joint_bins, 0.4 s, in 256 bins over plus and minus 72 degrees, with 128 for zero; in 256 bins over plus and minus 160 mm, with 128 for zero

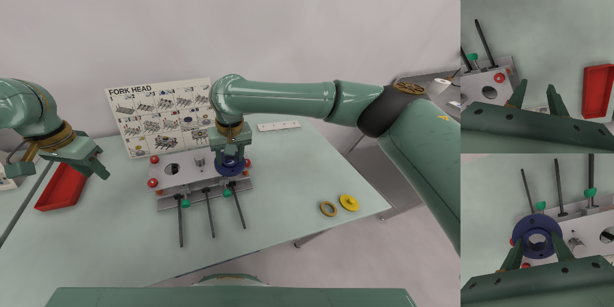R joints 96 12 -92 93 124 -107 101, 437 3 178, -1 0 -100, -25 97 0, 53. L joints 122 78 -116 124 128 -106 69, 365 363 205, -1 0 -100, 15 99 0, 40. Torso joints 368. Base. Head 0 49. Camera 134 0 552, 66 0 -75, 0 -100 0

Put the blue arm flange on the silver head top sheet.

127 98 130 85 128 126 115 101 128 128 128 128 128 128 128 93 128 128 128 128 128 128
